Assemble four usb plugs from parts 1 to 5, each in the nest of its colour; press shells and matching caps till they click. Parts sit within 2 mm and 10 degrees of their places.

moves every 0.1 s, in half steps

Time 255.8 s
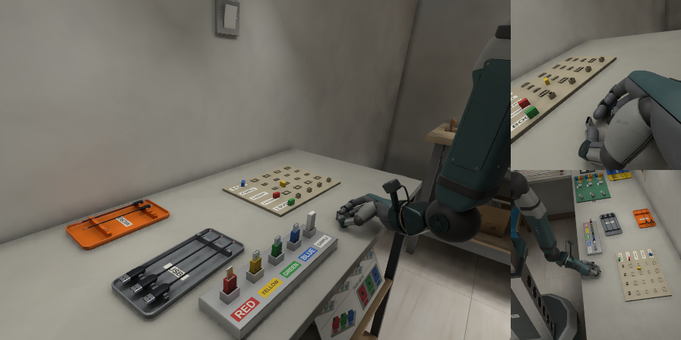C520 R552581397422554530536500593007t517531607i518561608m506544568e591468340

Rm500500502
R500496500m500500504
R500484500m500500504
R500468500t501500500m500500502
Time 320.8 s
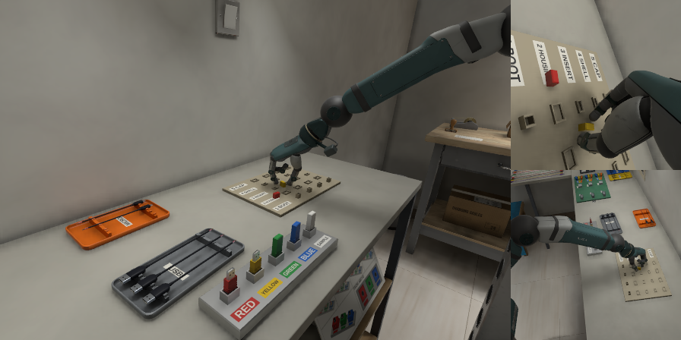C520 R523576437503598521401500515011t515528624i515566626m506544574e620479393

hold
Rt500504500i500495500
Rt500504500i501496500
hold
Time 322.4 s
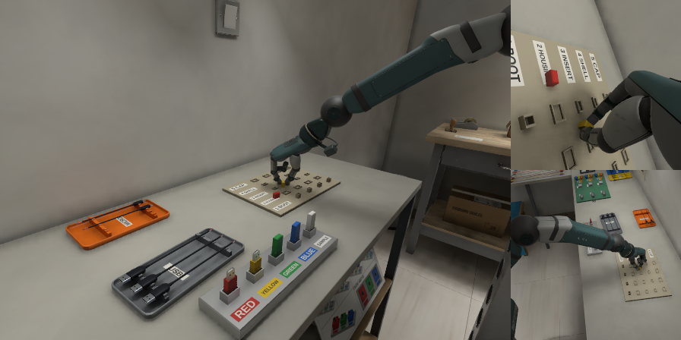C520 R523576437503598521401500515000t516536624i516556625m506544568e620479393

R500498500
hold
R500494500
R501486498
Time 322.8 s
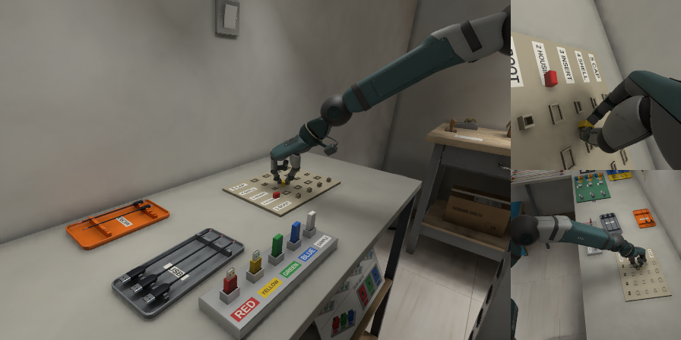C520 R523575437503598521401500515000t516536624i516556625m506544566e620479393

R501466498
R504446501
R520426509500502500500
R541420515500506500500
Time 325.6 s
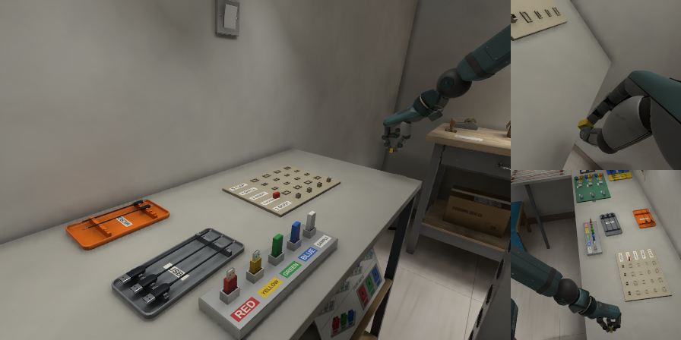C520 R611556469512598518425498566000t516537623i517557625m506544565e667451385

B513500500
B520500500
B527500500
B533500501
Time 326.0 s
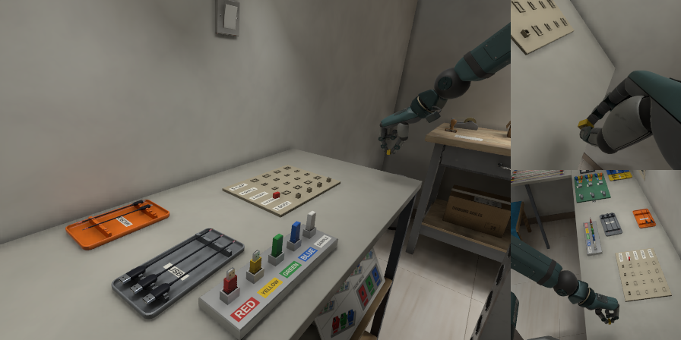C520 R605556461512598518425498566000t516537623i517557625m506544565e662451379

B539500501
B545500501
B550500501
B555500501
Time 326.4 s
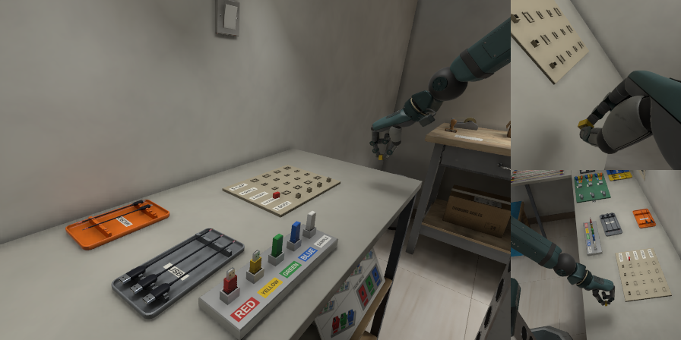C520 R592556446512598518425498566000t516537623i517557625m506544565e650451364

B559500501
B563500501
B567500501
B569500501
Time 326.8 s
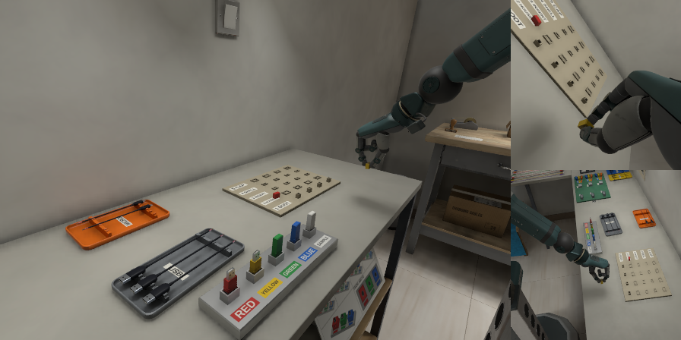C520 R574556424512598518425498566000t516537623i517557625m506544565e633451343

B571500501
B573500501
B573500501
B573500501
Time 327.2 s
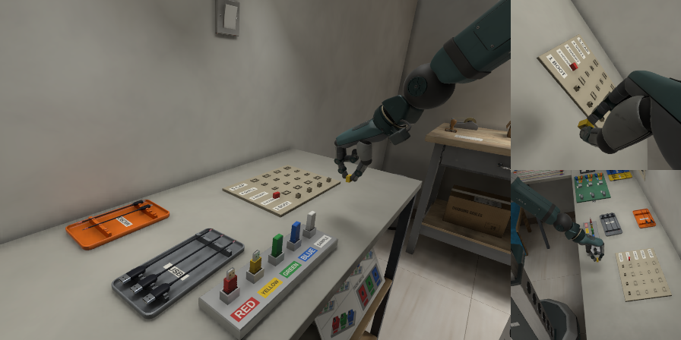C520 R554556399512598518425498566000t516537623i517557625m506544565e613451319

B572500501
B571500501
B569500501
B566500501
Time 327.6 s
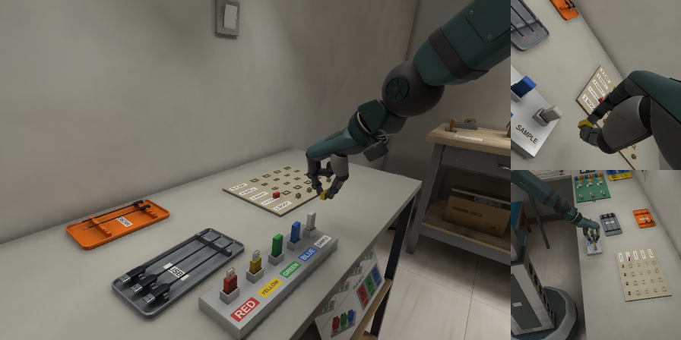C520 R535556375512598518424498565000t516537623i517557625m506544565e593451295

B563500501
B559500501
B555500501
B551500501
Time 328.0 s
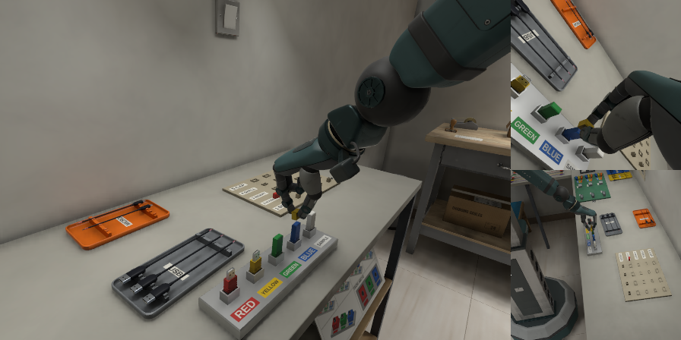C520 R519556355512598518424498565000t516537623i517557625m506544565e577451274

B545500501
B539500501
B533500501
B527500500
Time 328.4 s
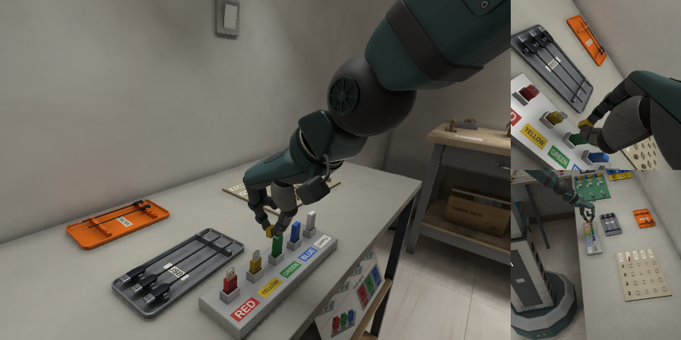C520 R508556343512598518424498565000t516537623i517557625m506544565e566451261

B520500500
B513500500
B506500500
hold
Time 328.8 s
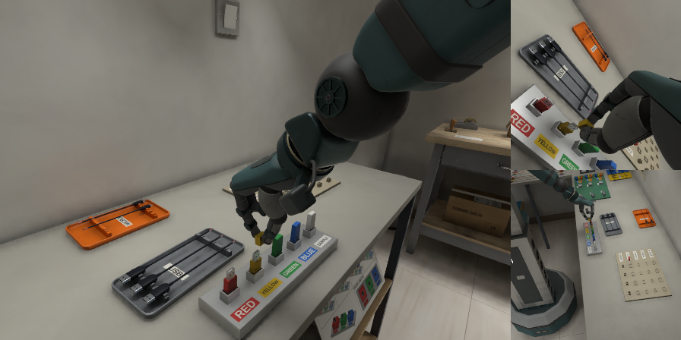C520 R505556339512598518424498565000t516537623i517557625m506544565e562451256

hold
R498510508500506506500
R494522511501512511500
R495524509501508509500
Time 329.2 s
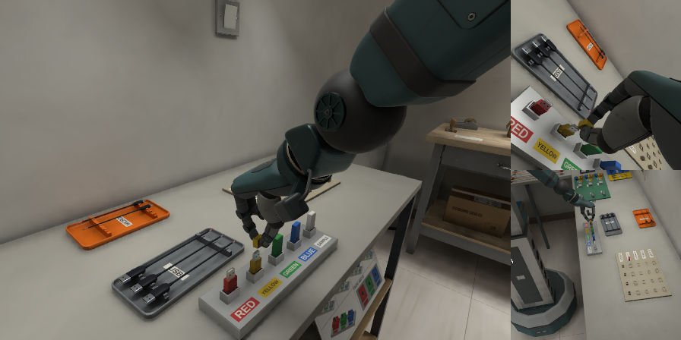C520 R505559340508598518428494569000t516537623i517557625m506544565e561451258

R497518503
R499510502
hold
R500500500
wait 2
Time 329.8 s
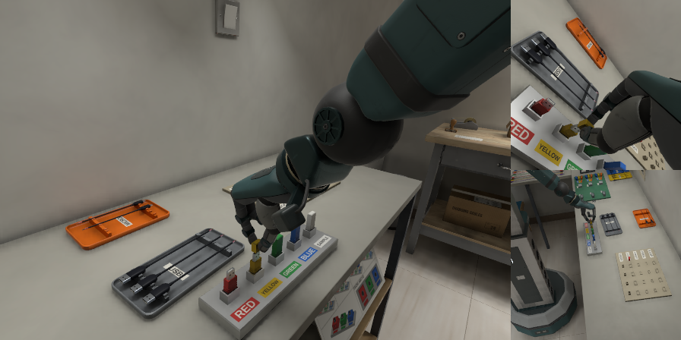C520 R504561341508598518428493569000t516537623i517557625m506544565e560452259

hold
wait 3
R499502497499502502500
R499504496501502504500
R499506497
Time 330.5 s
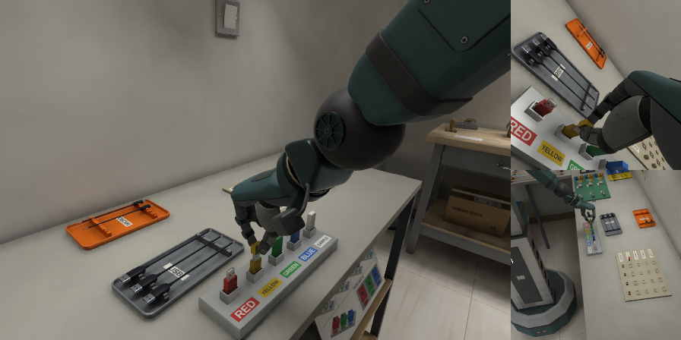C520 R504562340506598518429492570000t516537623i517557625m506544565e560452259

R499504502
R499508502
R500510500
hold
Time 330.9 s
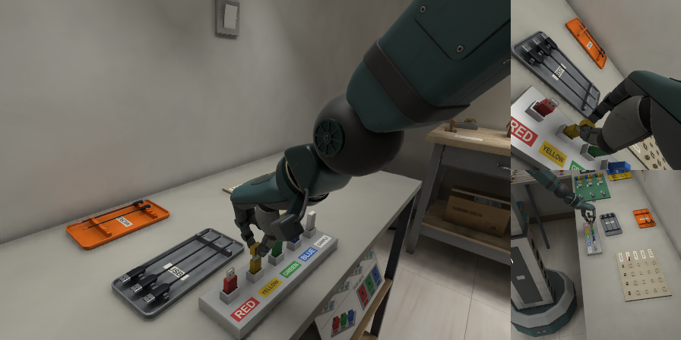C520 R504563341506598519429491570000t516537623i517557625m506544565e559452260

hold
hold
R500490500
R500478500
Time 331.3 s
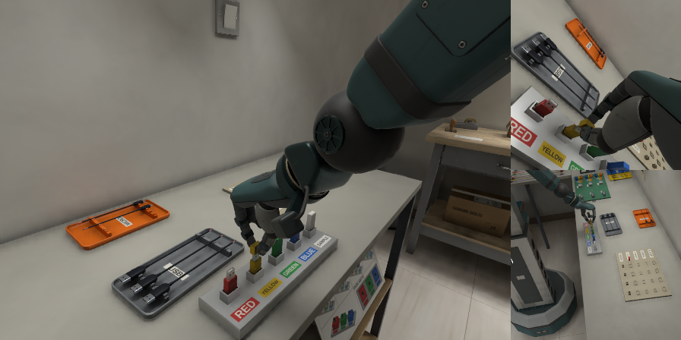C520 R504561341506598519429491570000t516537623i517557625m506544565e560452260

R500470500
R502468501
R502480501t501503499i500494498
R500492500
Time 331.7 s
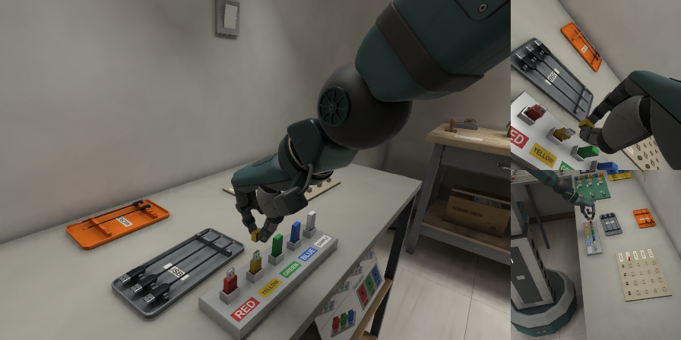C520 R504556341506598519429491570000t517536623i516556625m506544565e562451256

hold
hold
B499500501
B492500508
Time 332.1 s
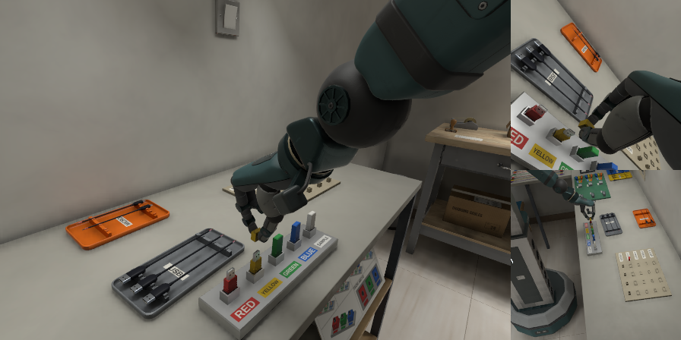C520 R504556340506598519429491569000t517536623i516556625m506544565e562451256

B482500518
B476499523
B482500517
hold
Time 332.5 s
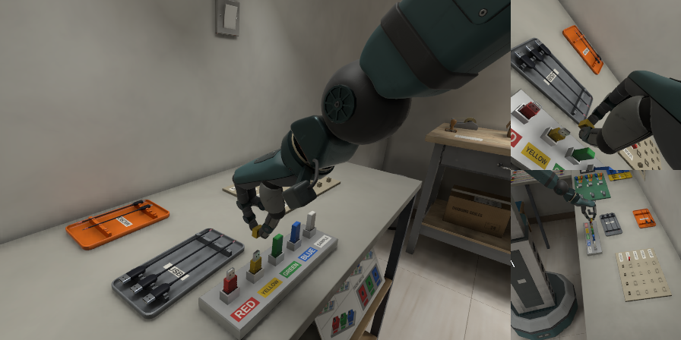C520 R504556343505598519425492566000t517536623i516556625m506544565e566451262

hold
hold
Rt500505500i501495499
hold
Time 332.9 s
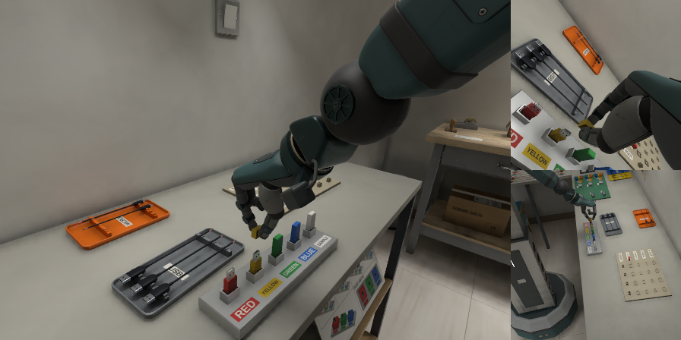C520 R504556342505598519425491566000t517536624i516556625m506544565e566451261

hold
Rt500506498i501494498
Rt499504498
Rt499503499i500496499m500500501
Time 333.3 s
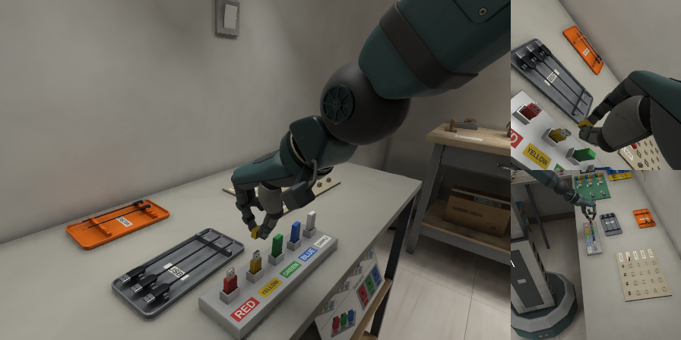C520 R504556342505598519425491566000t516536624i516556625m506544565e566451261

Rm500500502
R501506498501498498500t500506498i501494498
R500520494499494496500
R499526491499494496500t500504499i501495499
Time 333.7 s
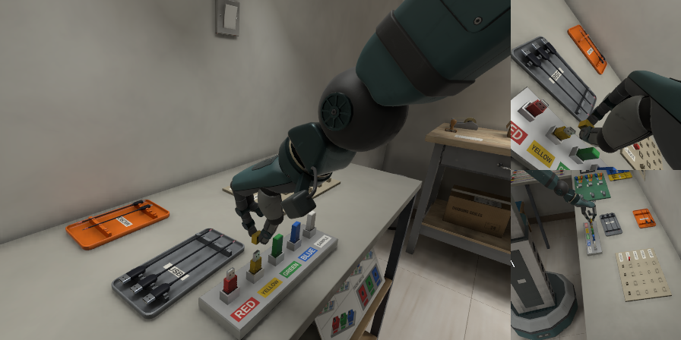C520 R504559342507598519423493564000t516536624i516556625m506544566e566451262

R500522494t500505499
R501514498t500506499i501494498m500500499
R500506500500500500500t500505499i501495498
Rt500503499i500496498m500499500
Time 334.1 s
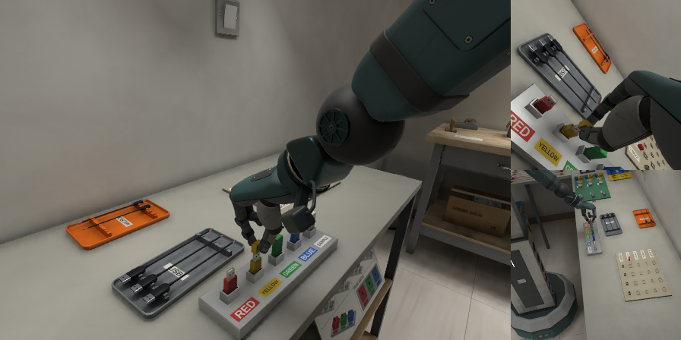C520 R504561341507598519423494563000t516536624i516556626m506544566e564452264

Ri500497499m500500501
Rt500502499i500498499m500500502
Rm500500503
Rt500503499i501496499
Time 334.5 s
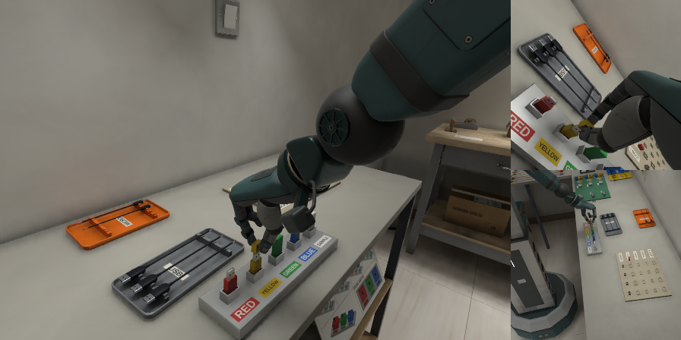C520 R504561341507598519423494563000t516535624i516557625m506544568e564452264

Rt500506499i501494499m500500501
R501500503i501493498m500500498
Rt500506498m500500497
Rt500505498i500495498
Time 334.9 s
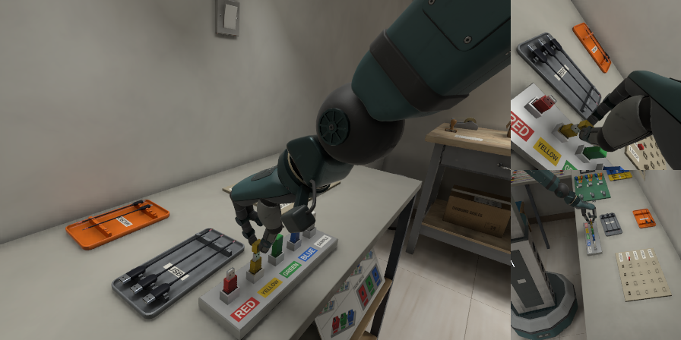C520 R504561341508598519423494563000t516536624i516556625m507544567e564452264

Rt500504499i500497499m500500499
Rt500502499i500498499m500500501
R501502498498506506500m500500502
R501504498495512509500m500500503
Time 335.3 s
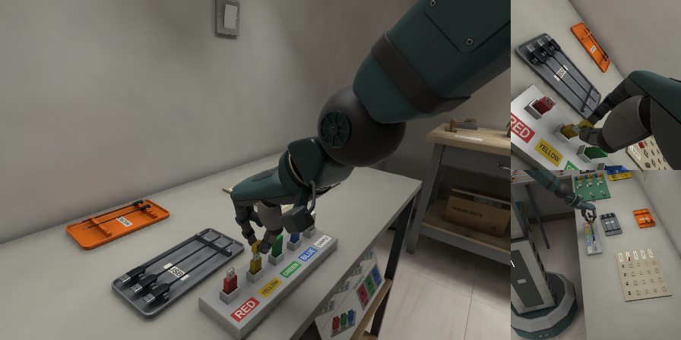C520 R504562341506598518424493565000t516535624i516556625m507544567e564452264

R502504501496510507500t501505499i501496499
R501506503t501507499i501494499m500500499
R500508500i501493498m500500497
R500510500
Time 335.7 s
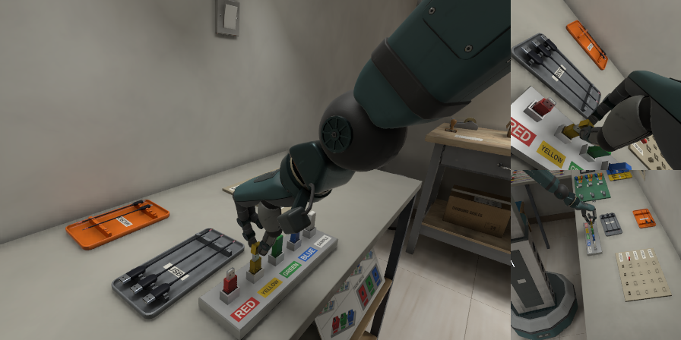C520 R504563341504599516427491568000t516536624i516556626m507544567e564452264

R501510498t500504499i501495498
Rt500503499i500497499
Rm500500501
Rt500502499i500498499m500500502
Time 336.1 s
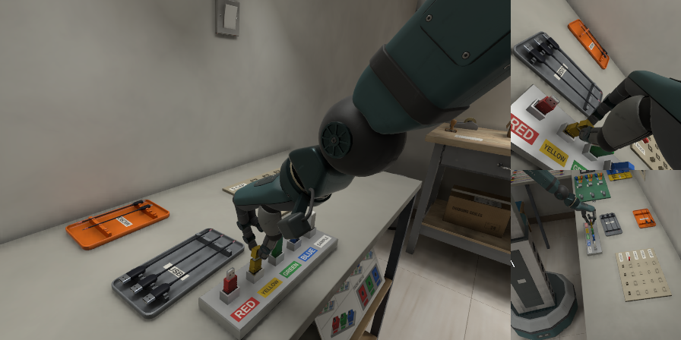C520 R504564341504599516427492568000t516536624i516556626m507544567e564452265

Rm500500503
R500498500i500498500m500500503
R500484500t500504499i500497499
R500472500t500506498i501494498m499500500
